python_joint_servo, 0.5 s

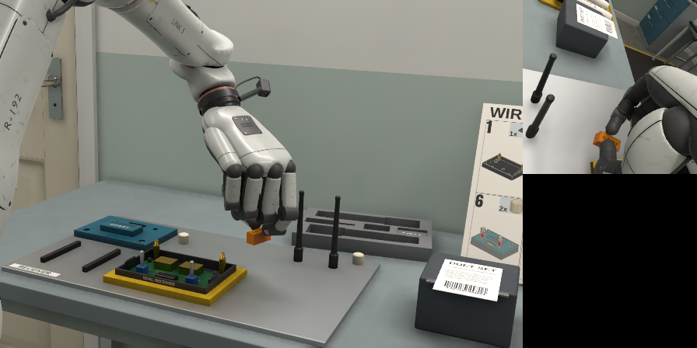R joints 1 29 83 -66 112 95, 598 -136 78, 1 -1 -100, -61 -79 0, 1, tips 25 50 155, 26 81 157, 9 64 89, -14 60 80, -31 59 72. Torso joints 371. Base. Camera -298 -369 396, 94 25 -24, 26 -96 4
arm.servo_j([0.026, 0.498, 1.450, -1.152, 1.950, 1.663])
arm.gripper.move(0.001)
arm.move_thumb(0.025, 0.050, 0.155)
arm.move_index(0.026, 0.081, 0.157)
arm.move_middle(0.009, 0.064, 0.089)
arm.move_ring(-0.014, 0.060, 0.080)
arm.move_little(-0.031, 0.059, 0.072)
torso.move(0.371)
base.move(0.000, 0.000, 0.000)

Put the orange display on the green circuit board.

arm.servo_j([0.019, 0.541, 1.377, -1.050, 2.326, 1.969])
arm.gripper.move(0.000)
arm.move_thumb(0.025, 0.059, 0.151)
arm.move_index(0.028, 0.072, 0.153)
arm.move_ring(-0.015, 0.060, 0.079)
